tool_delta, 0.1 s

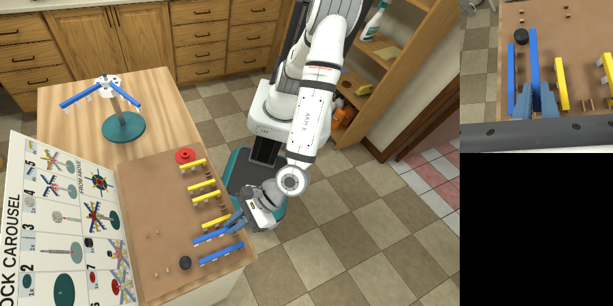R 57 642 234, -59 76 -26, -39 0 92, 11. Base. Camera 1605, 7 80 60, 100 -9 0

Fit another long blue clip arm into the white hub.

R536516465494500508489 B500500500
